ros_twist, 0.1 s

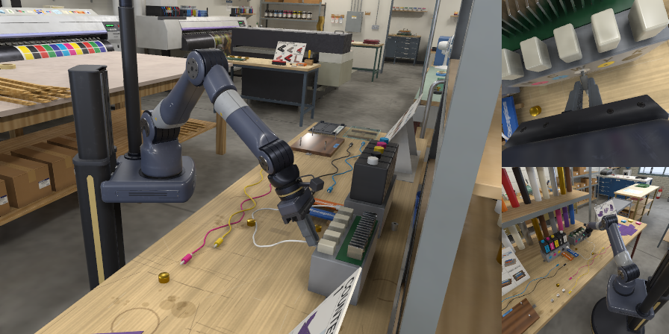R 490 -519 62, 43 -24 -87, -49 -87 0, 13. Base. Camera 249 -1365 585, 9 93 -37, 100 -8 4

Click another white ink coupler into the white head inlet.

twist: {linear: {x: 0.036, y: -0.015, z: 0.004}, angular: {x: 0.00, y: 0.00, z: 0.00}}
gripper: {position: 0.000}
cmd_vel: {linear: {x: 0.000, y: 0.000}, angular: {z: 0.00}}
